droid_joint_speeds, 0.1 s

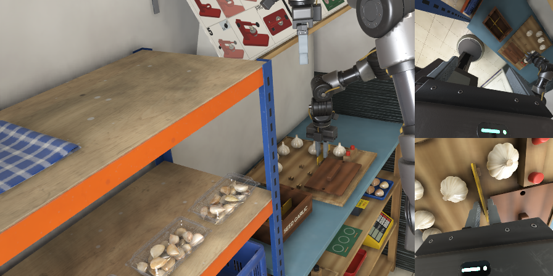R joints 93 54 -119 77 -64 8 29, 527 -515 890, 0 0 -100, -100 10 0, 18. L joints 165 -14 -141 65 -8 94 -127, 426 -43 1463, 0 0 -100, 34 -94 0, 110. Torso joints 788. Base. Camera 53 1015 1811, 49 -75 -45, -86 -49 -12

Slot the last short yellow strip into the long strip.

[0.01, 0.01, 0.00, 0.02, -0.01, -0.01, 0.01, 1.00, 0.01, 0.01, 0.00, 0.01, 0.00, -0.01, 0.00, 0.00, 0.000, 0.000, 0.000, 0.00]
